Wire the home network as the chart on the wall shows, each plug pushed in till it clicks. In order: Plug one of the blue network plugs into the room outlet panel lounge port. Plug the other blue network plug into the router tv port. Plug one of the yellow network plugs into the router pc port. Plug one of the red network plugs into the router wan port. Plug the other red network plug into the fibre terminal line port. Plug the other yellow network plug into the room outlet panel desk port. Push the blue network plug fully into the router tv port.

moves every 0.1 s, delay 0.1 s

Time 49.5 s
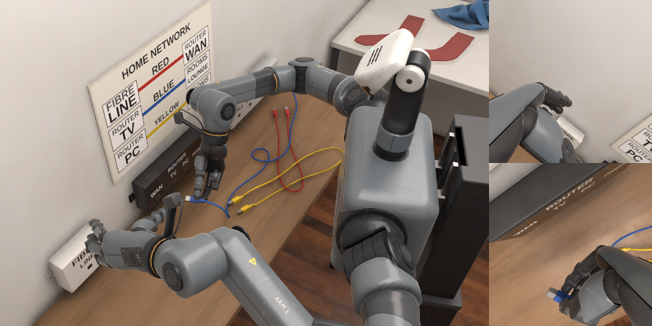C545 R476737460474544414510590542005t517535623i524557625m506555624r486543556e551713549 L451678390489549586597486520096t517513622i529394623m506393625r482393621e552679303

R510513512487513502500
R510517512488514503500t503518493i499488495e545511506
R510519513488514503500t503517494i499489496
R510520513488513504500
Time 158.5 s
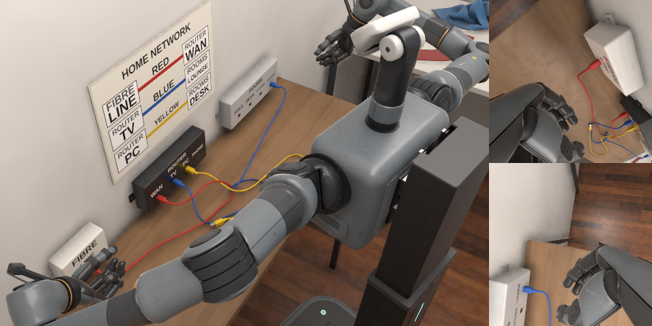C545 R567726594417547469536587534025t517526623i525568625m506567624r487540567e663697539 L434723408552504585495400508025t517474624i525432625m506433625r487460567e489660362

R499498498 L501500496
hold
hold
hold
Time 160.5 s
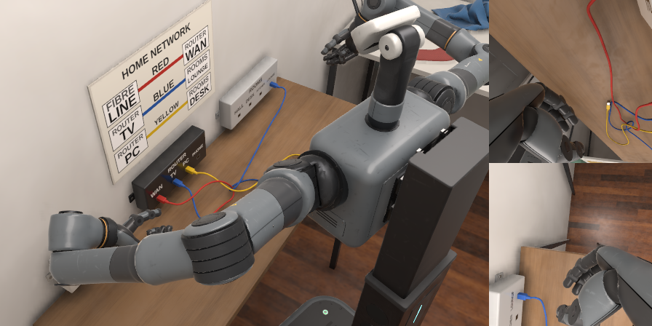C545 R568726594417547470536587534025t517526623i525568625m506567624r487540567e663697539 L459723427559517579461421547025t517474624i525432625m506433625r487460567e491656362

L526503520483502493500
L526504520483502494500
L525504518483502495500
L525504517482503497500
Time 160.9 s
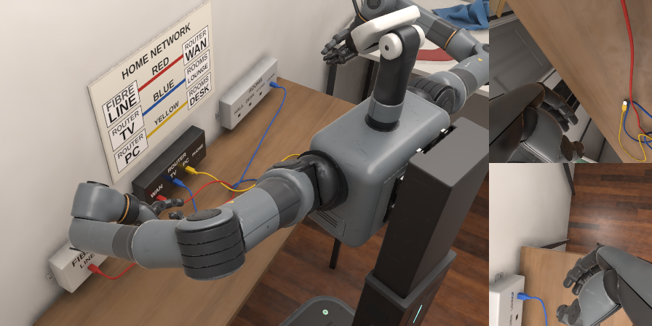C545 R568726594417547470536587534025t517526623i525568625m506567624r487540567e663697539 L470725436564531571455440566025t517474624i525432625m506433625r487460567e487657364

L524504516481503499500
L523504516482502500500
L521505515482502502500
L520505514482502503500
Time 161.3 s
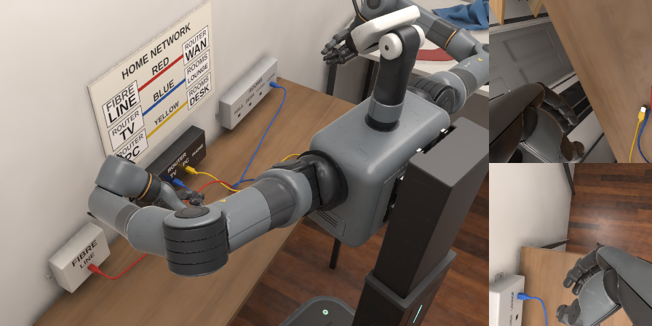C545 R568726594417547470536587534025t517526623i525568625m506567624r487540567e663697539 L481728442567548557458461582025t517474624i525432625m506433625r487460567e480660368

L519505513482502504500
L517505512483502506500
L515506512483501507500
L514507512483501508500
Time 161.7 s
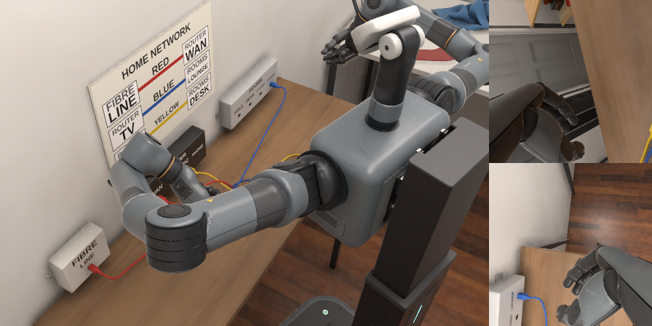C545 R568726594417547470536587534025t517526623i525568625m506567624r487540567e663697539 L488731447564566540463481591025t517474624i525432625m506433625r487460567e471666374

L513507511484501510500
L511507511485501511500e479514524
L509507511486501512500e480513527
L507507510487501513500e482512529
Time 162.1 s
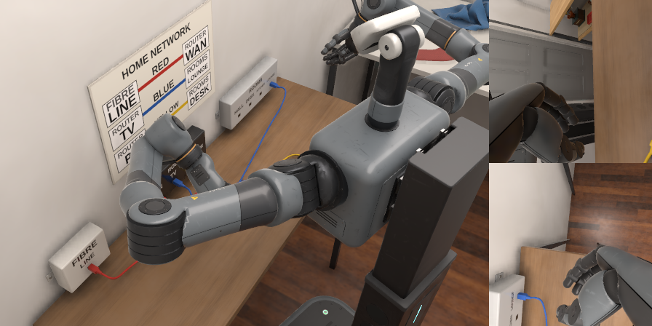C545 R568726594417547470536587534025t517526623i525568625m506567624r487540567e663697539 L493734451553582521466498594025t517474624i525432625m506433625r487460567e462672385

L506507510488500513500e484512528
L504508510489500514500e486511531
L502509510490500516500
L501509511491500517500
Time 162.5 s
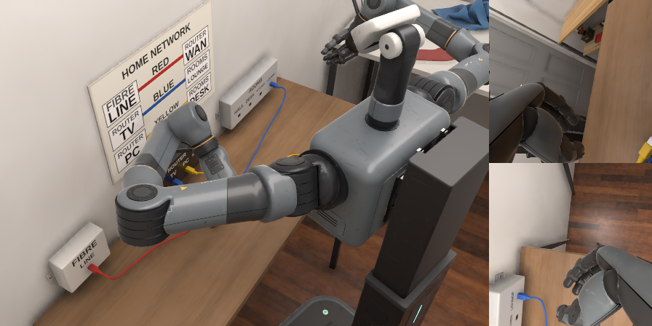C545 R568726594417547470536587534025t517526623i525568625m506567624r487540567e663697539 L495738455534594504466508594025t517474624i525432625m506433625r487460567e456677398

L500509512492500517500
L498510512493499517500
L496511512494499517500
L493512513495499518500
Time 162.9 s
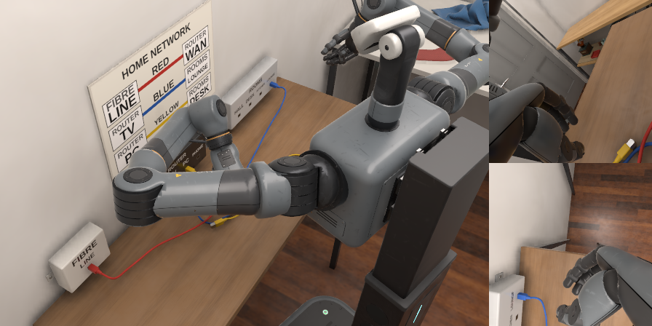C545 R568726594417547470536587534025t517526623i525568625m506567624r487540567e663697539 L493743460509599493464510593025t517474624i525432625m506433625r487460567e453681412

L491514514496499518500e499499533
L491515515498499517500e500493530
L491513514499499515500e502491528
L493510510499500511500e502492521
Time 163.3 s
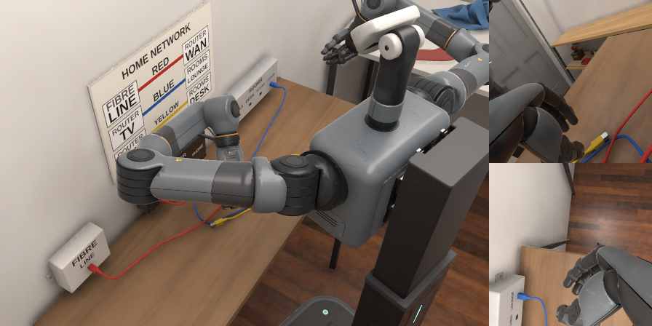C545 R568726594417547470536587534025t517526623i525568625m506567624r487540567e663697539 L488749466483598487460505592025t517474624i525432625m506433625r487460567e453679426

L495506506500500507500e502494513
L497503502500500504500e500497504
Le500498501
hold
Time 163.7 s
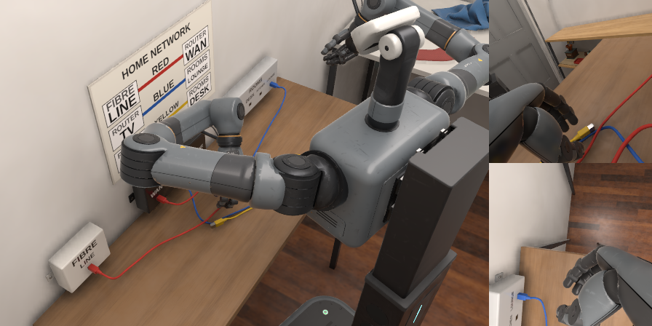C545 R568726594417547470536587534025t517526623i525568625m506567624r487540567e663697539 L486751468473595487460502592025t517474624i525432625m506433625r487460567e453678430

hold
L500504496501498498500
L500510491502495497500
L500515487502494496500
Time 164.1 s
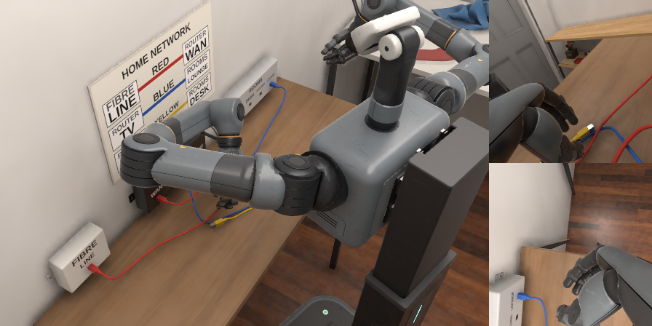C545 R568726595417546470536587534025t517526623i525568625m506567624r487540567e663697539 L486753467475596487458502591025t517474624i525432625m506433625r487460567e453678427

L500517486502493495500
L501518488502494496500
L501516492502496497500
L500513496
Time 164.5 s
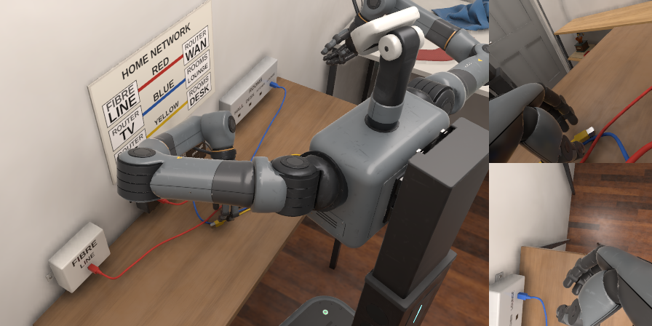C545 R568726594417547470536587534025t517526623i525568625m506567624r487540567e663697539 L487760462482598488450502587025t517474624i525432625m506433625r487460567e452681420

L500511499
L500508500
L500505500
hold
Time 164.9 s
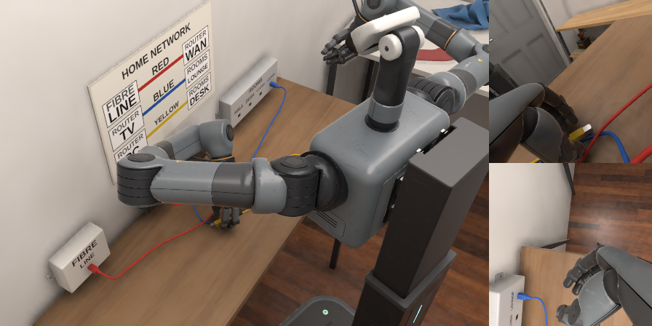C545 R568726594417547470536587534025t517526623i525568625m506567624r487540567e663697539 L486764461483598488449502586025t517474624i525432625m506433625r487460567e452683421

hold
Lt500496500i500503500m500503500
Lt500494500i500505500m500505500
Lm500505500
Lt500495500i500505500m500505500
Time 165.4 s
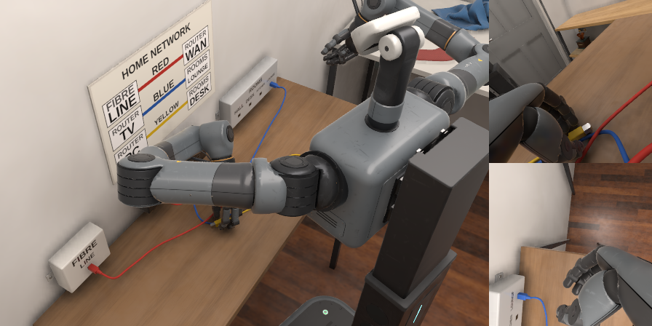C545 R568726594417547470536587534025t517526623i525568625m506567624r487540567e663697539 L487765461483598488449501586018t517470624i525436625m506436625r487460567e452683421

Lt500495500i500505500m500505500
Lt500495500i500505500m500505500
Lt500495500i499505500m500506500
Lt501495498i500503499m500503499
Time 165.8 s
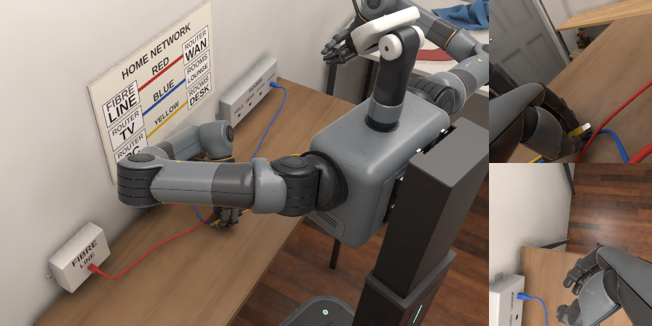C545 R568726594417547470536587534025t517526623i525568625m506567624r487540567e663697539 L487765461483598488449501586009t517466624i525440625m506441625r487460567e452683421

Lt502484494i499509497m500508496r500500498
Lt503474490i499514495m500513494r500500497
Lt503471488i499515494m500514493
Lr500500497
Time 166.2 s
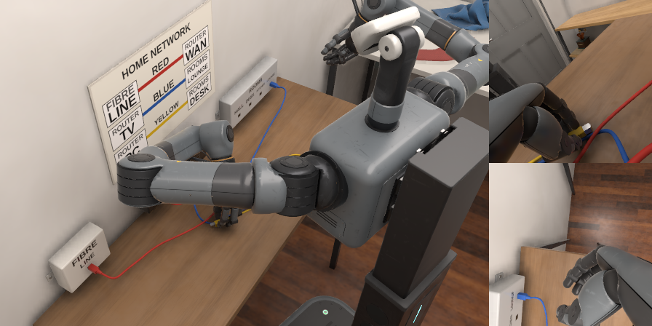C545 R568726594417547470536587534025t517526623i525568625m506567624r487540567e663697539 L487765461483598488449501586006t517464623i525442625m506443625r487459564e452683421

Lr500500497
hold
Lr500500497
Lt504473489i499514495
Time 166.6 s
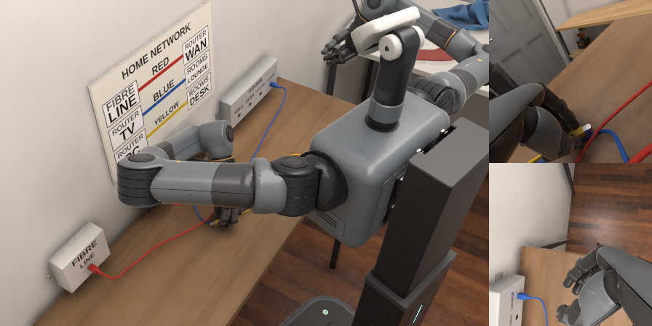C545 R568726594417547470536587534025t517526623i525568625m506567624r487540567e663697539 L487765461483598488449501586005t516464624i524442625m506443625r487459560e452683421

Lt503480492i499509496m500509495r500499500
Lt502495498i500501499m500500498r500500504
Lt501505500i500495500m500494500r500500506
Lt501507500i501495500m500494500r500500506
Lt500507500i500495500m500494500r500500504
